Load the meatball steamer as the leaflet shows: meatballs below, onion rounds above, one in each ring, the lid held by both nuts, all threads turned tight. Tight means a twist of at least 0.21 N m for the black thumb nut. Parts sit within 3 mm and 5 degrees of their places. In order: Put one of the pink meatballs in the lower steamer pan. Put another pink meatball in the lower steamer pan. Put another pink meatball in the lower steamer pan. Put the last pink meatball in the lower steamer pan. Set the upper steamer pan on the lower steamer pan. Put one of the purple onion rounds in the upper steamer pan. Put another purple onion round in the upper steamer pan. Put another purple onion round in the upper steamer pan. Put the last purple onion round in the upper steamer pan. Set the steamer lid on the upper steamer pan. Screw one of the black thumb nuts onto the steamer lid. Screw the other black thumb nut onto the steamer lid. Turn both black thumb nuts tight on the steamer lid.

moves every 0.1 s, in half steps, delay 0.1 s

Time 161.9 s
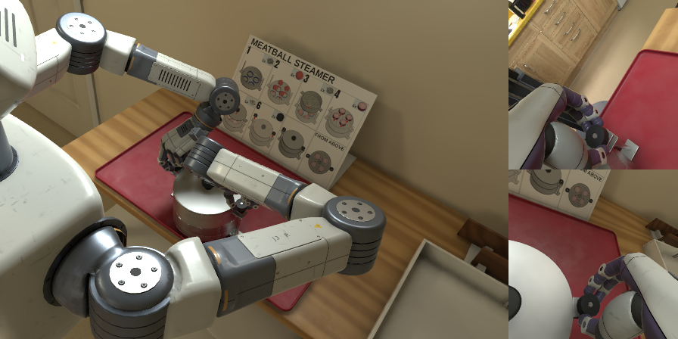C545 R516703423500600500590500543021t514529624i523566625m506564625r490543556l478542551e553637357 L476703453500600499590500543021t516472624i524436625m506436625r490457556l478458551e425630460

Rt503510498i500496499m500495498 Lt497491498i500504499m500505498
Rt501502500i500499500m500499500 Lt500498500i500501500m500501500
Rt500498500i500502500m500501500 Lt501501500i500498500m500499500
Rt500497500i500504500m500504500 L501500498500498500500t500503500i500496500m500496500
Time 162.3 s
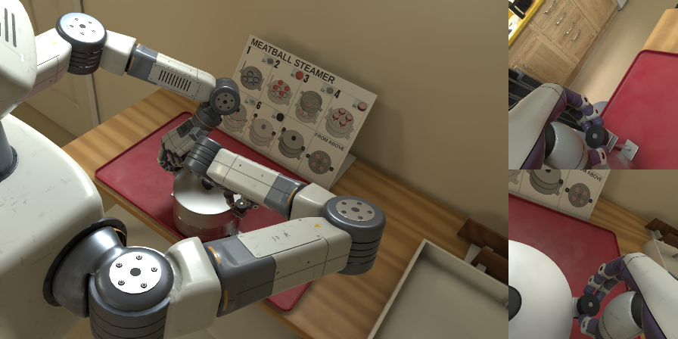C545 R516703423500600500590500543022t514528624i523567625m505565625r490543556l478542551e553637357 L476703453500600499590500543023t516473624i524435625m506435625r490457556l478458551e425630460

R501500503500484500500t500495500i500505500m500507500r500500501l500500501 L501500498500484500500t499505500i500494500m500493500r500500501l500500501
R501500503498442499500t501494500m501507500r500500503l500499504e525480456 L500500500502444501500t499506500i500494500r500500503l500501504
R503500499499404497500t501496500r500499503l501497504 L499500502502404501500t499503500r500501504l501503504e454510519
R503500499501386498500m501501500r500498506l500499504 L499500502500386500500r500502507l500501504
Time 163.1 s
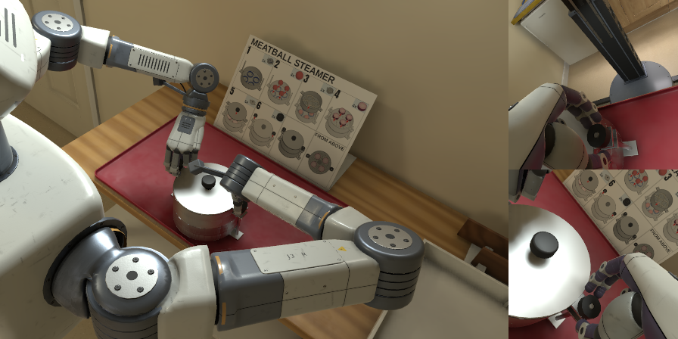C545 R516703424500600499510501600035t515522624i523572625m507572625r490541564l478540556e561625337 L476703453500600500510500600036t515479624i524427625m506428626r490459564l478460557e404633467

R504498502502434501500l500500502e496440503 L499498502498434499500
R503500499500448500500r500500502 L498502499500448500500r500501501l501500501e452494507
R504498502500452500500l501500501e494464512 L500500500500450500500
R503498504500452500500e500506504 L500498500500450500500
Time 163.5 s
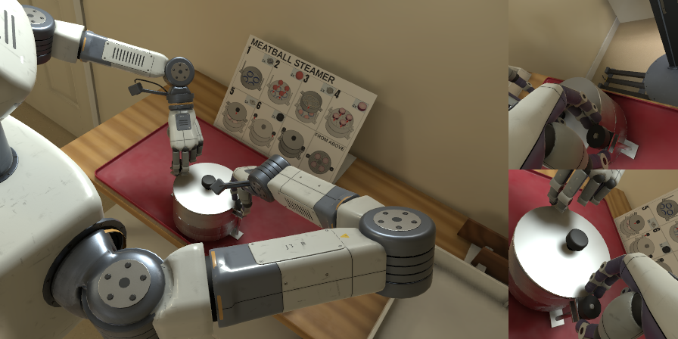C545 R516703424501600500461501592035t515522624i523572625m507572625r490540566l478540559e560615338 L476703453499600500460500592036t515479624i524427625m506428626r490460566l479461559e393632469

R502502501500448500500 L498500499501448498500l500500501
R500500500500442500500l500499501 L500500500501446498500
R500500500500440500500 L498502499500442500500
R497500501499440502500 L499500502500442500500e464472500
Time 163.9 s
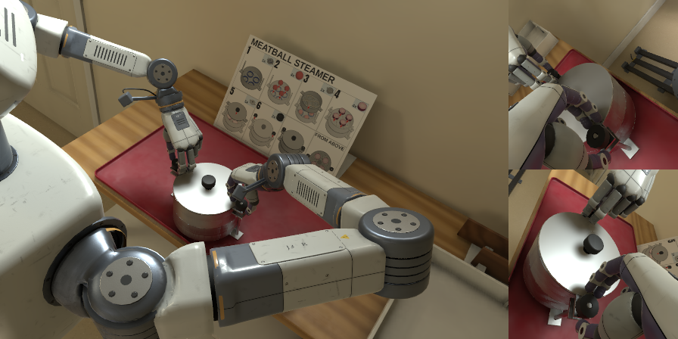C545 R517703424501600500429501571035t515522624i523572625m507572625r490541566l479539560e561624338 L476703453499600500429500570036t515479624i524427625m506428626r490460566l479461560e384629469

R497500501501442503500 L499500502500444500500
R498500499502444501500 L500500500500446500500e487446498
R501500498500446500500e489520535 L500500500500446500500
R500500500500448500500 L500498500501448498500
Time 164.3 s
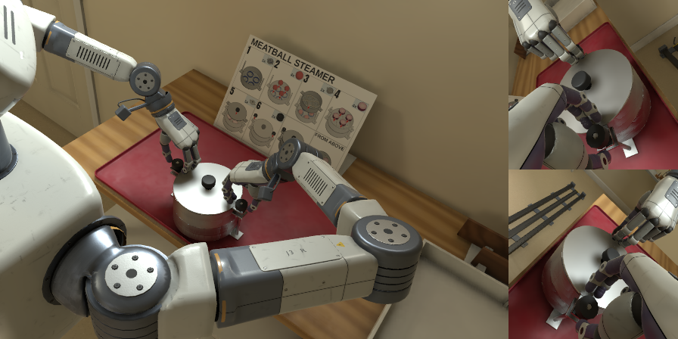C545 R516703424500600500409500542035t515522624i523572625m507572625r490540566l478539560e559631343 L476704453499600500409499542036t515479624i524427625m506428626r490460566l479461560e381619469

R501498503500450500500 L500498500501450498500e514440494
R500502500500452500500 L499502497500452500500e506468496
R499500502501454498500 L499500497499454502500e488508501
R500500500499456497500 L500500500500454500500e473542504
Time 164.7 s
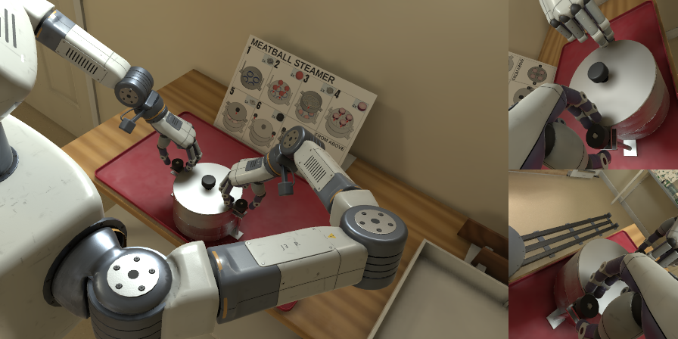C545 R516703424499600500400499509035t515522624i523572625m507572625r490540566l478539560e556632351 L476703453500600500400500509036t515479624i524427625m506428625r490460566l479461560e382613468

R500502500498456499500 L499500502500454500500
R499500502498450499500 L501498503500448500500
R500502500500430500500e468500558 L502500501500430500500
R502500501501410498500 L502500501500410500500
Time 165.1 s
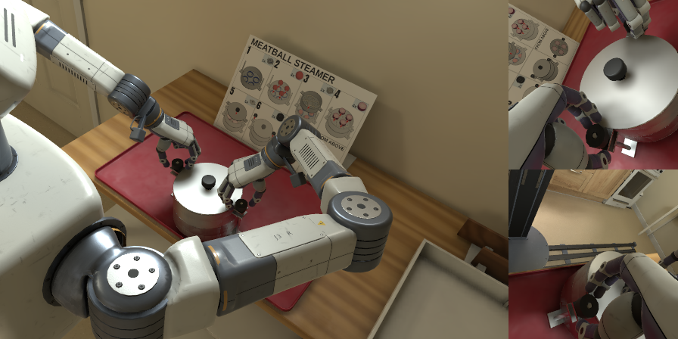C545 R516703424500600500406500467035t515522624i523572625m507572625r490540566l478539560e552633360 L475703453499600499405499468036t515479624i524427625m506428625r490460566l479461560e379623469

R502500501501396498500e450494575 L502500501501394498500
R499500502498388499500 L502500501503386499500
R500500500498382499500e448486566 L501500498502382501500e605538493
R500502500499384497500 L501500498501384503500
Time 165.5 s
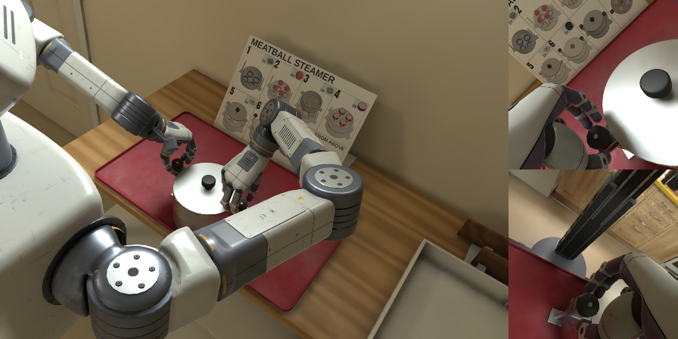C545 R516703424499600500446500416035t515522624i523572625m507572625r490540566l478539560e542632374 L476703453501600499446500416036t515479624i524427625m506428625r490460566l479461560e393632469

R500500500499418497500 L501500498501418503500e578524488
R500500500499464497500 L500500496501464503500
hold
hold
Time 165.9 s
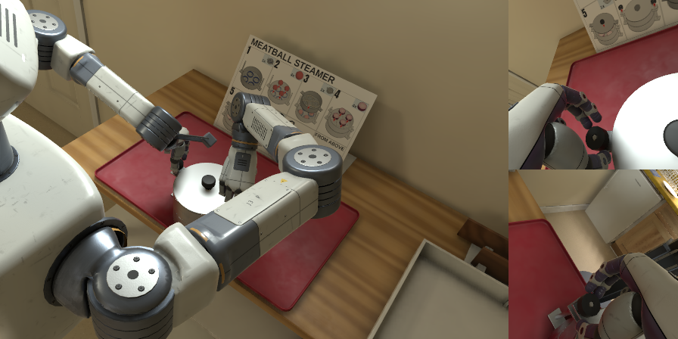C545 R517703424500600500490500400035t515522624i523572625m507572625r490540566l478539560e538630378 L476703453500600500490500401036t515479624i524427625m506428625r490460566l479461560e402635467

hold
R499500497t500508500i500491500m500495500 L499502502t500491500i500508500m501505499
Rt500510500i500490500 L499504502t500490500i500510500m501505499
R499500497500502500500t500503500i500495500m500495500 Lt500496500i500506500m500505500
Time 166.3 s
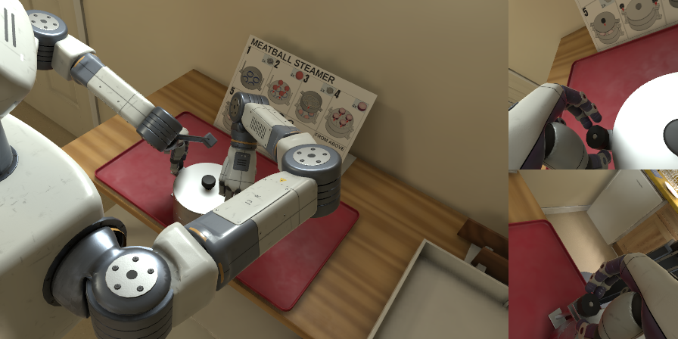C545 R516703424500600500490500401028t515525624i524568625m507570625r490540566l478539560e539630378 L476703453500600500490500401029t515475624i524431625m506430625r490460566l479461560e402635467

R500500500t500498500i500501500m500495500 Lt500502500i500504500m500504500
Rt500500499i500498500m500499500 L499502502500502500500i499499500m500504501
R500500500500502500500t501508499i500495499m500498499r500500499l501500499 Lt500498500i499501500m500499500
R500500500t501513498i499492498m499496498r500500497l501500497 Lt501492498i499503499m500501499r500500499l500500499
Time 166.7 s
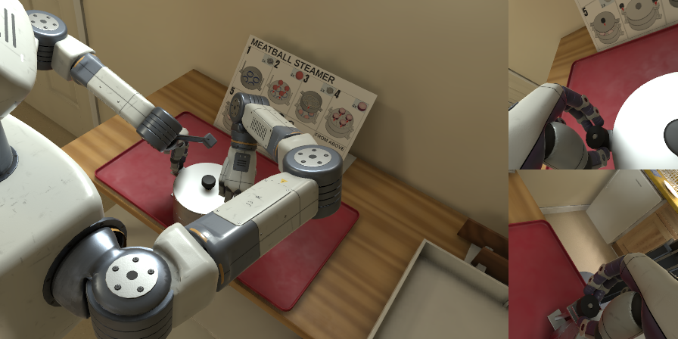C545 R516703424500600500489500401025t515526624i524567626m507566626r490540566l478539560e539630378 L475703453500600500489500401026t515475624i524434625m506435626r490460566l479461560e402635467

R500500500500510500500t501510498 L501500498500508500500t501489498i499505499m500503498r500500497l500500497
R500500500500546500500t501511497i499493498m500496498r500500497l501500497e512502486 L502500501500548500500l501500497
R500500500500588500500r500500497l501501497 L501500503500590500500t501490498i499506499m500504499r500500497
R500500500502614501500m500497499r500500497e544512449 L501500503500612500500t501488497i500506498m500505499r500500497l501499498e402464511
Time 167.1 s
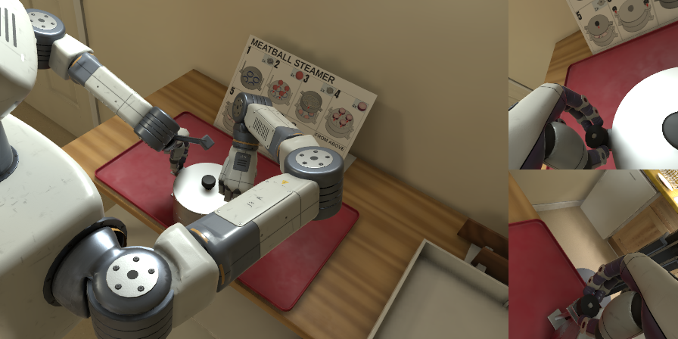C545 R516703424501600500469500405022t514528624i524565626m506565624r490540563l479539556e541631375 L476703453499600500468500405023t516473624i523435625m506435625r490460563l479460557e395632468

R500500500501618503500t503512497i498492498m500496499r500500497l500500498 L500500500498618499500t500486496i499507498r500500497l500500498
R500500500501614503500t503514497i498491498m500495499r500500497l500500498e554506425 L501500498498616499500t499485496i499508498m500505498r500500497l500500498e423460501
R500500500501608503500t503516495i498491497m500495498l500500498 L501502498498612499500t499484496i499508498m499506498r500500497l500500498
R501500498500588500500r500501497l500501498 L501500498499590497500l500499498e488436496
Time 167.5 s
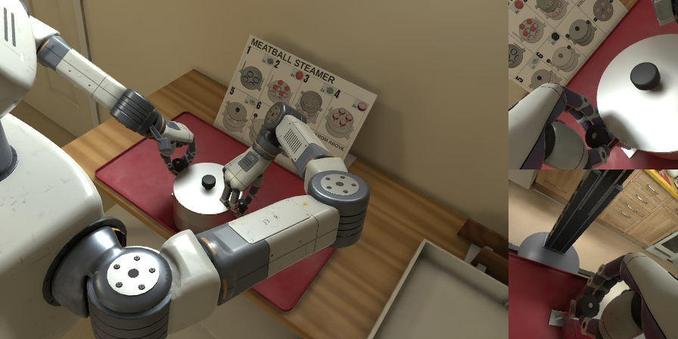C545 R516703424501600500410500457021t514528624i524565626m506564625r490540559l479540553e552633360 L476704453498600500410499457022t515472624i524436625m506435625r491460560l479460555e380624469

R499500497499564502500 L500500500499562497500r500499498l500499498
R498500499501548503500t504516496l500501499e520490461 L500500500498548499500
R498500499502544501500r499501499l500501499 L500500500498544499500t501484495r499499499l500499498
R498498499500542500500 L502500501500544500500e514480498
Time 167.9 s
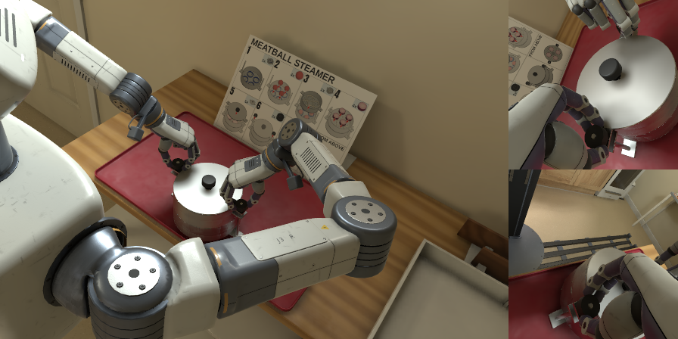C545 R516703424500600500400500501021t514528624i524565625m506564624r491541557l479541551e556631351 L476704453499600499400499501021t515472624i524436625m505435625r491459558l479459552e383612468

R498498499500544500500t504514496i499492498m500497499r499501499 L502500501500546500500m501507497r499499499e494528504
R500500500500550500500t504512497i499493499m500498500r500501499l500501500 L502500501500550500500e478568507
R499500502502554501500t504511497 L500500500498554499500
R500500500502556501500t504512497r500501499 L501500498498556499500m500506498r500498499
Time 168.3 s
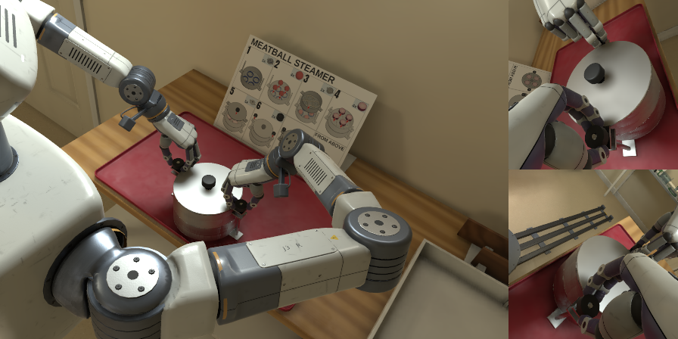C545 R516703424500600499406501534022t514528624i524565626m506565625r490542556l478542551e559629343 L476704453499600500406499533021t516472624i524436625m506435624r490459557l478458551e381621469

R498500499502556501500i498493498 L501500498500558500500
R500500500500556500500t503514496e506460479 L501500498500558500500e511524501
R500500500500554500500 L501500498498556499500
R500500500500556500500t503515496i499492498m500497499 L501500498498558499500
